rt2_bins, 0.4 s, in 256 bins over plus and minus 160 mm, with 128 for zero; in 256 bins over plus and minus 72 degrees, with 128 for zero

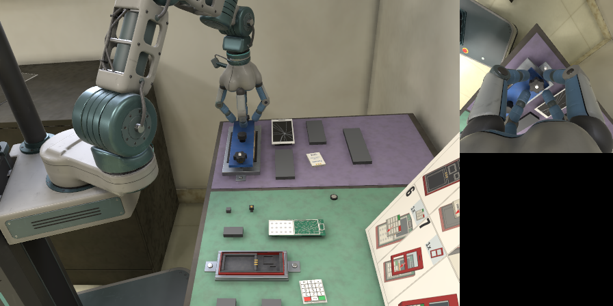R 475 153 53, 0 0 -100, 96 -28 0, 42, tips 0 -31 157, 31 0 157, 0 31 157, -31 0 157. Base. Camera 260 -788 579, 14 82 -55, 97 -23 -9

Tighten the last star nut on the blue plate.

0 128 128 128 128 128 213 188 128 128 128 128 128 128 128 128 128 128 128 128 128 128 128
